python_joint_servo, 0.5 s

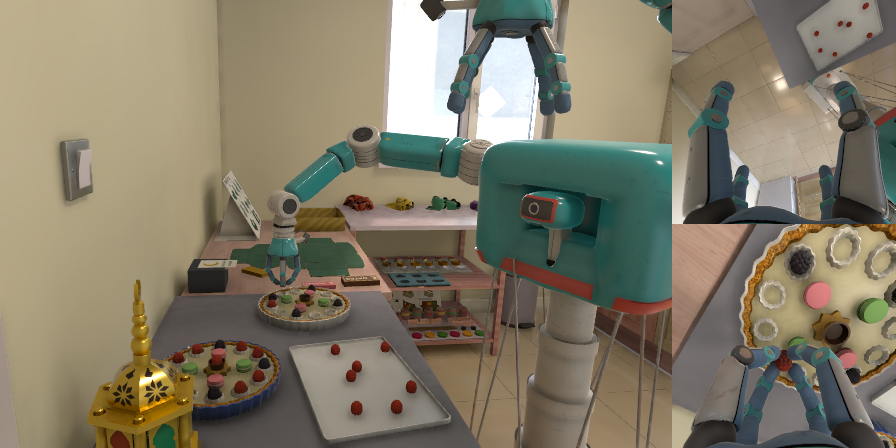R joints 80 74 -111 73 113 -56 -60, 484 -528 841, 0 -1 -100, 41 91 0, 17, tips 0 -15 123, 14 0 123, 0 15 123, -15 0 123. L joints 124 43 -88 44 -62 115 -59, 523 220 1297, 0 0 -100, 0 -100 0, 126, tips 0 73 123, 73 0 123, 0 -73 123, -73 0 123. Torso joints 445. Base. Camera 952 605 1272, -47 -85 -21, -88 48 2
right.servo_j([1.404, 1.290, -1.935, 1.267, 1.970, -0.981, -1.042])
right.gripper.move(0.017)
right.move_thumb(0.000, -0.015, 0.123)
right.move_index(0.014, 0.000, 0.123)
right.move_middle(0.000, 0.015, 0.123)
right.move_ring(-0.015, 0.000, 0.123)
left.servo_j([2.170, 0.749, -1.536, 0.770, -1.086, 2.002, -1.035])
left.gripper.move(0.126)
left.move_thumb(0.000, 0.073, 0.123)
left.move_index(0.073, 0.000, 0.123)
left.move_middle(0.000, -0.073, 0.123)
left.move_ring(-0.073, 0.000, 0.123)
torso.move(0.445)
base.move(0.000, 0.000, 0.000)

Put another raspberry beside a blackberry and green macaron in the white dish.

right.servo_j([1.356, 1.297, -1.938, 1.179, 2.029, -0.972, -1.046])
right.gripper.move(0.002)
right.move_thumb(0.000, -0.012, 0.122)
right.move_index(0.009, 0.000, 0.121)
right.move_middle(0.000, 0.010, 0.121)
right.move_ring(-0.010, 0.000, 0.121)
left.servo_j([2.169, 0.751, -1.535, 0.773, -1.085, 2.000, -1.034])
